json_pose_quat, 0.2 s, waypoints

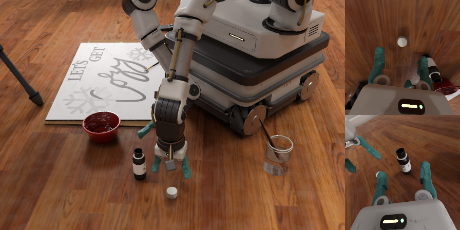R 482 82 95, 92 25 -31, 26 -97 0, 72. L 524 211 93, 0 0 -100, 56 -83 0, 72. Camera 990 768 798, -52 -62 -59, -76 65 -1
{"right": {"position": [0.482, 0.082, 0.095], "rotation": [0.077, -0.803, -0.105, -0.582], "gripper": 0.072}, "left": {"position": [0.524, 0.211, 0.093], "rotation": [0.001, 0.957, 0.290, -0.002], "gripper": 0.072}}

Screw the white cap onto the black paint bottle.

{"right": {"position": [0.504, 0.088, 0.067], "rotation": [0.085, -0.757, -0.095, -0.641], "gripper": 0.066}, "left": {"position": [0.523, 0.211, 0.059], "rotation": [0.001, 0.957, 0.290, -0.001], "gripper": 0.050}}
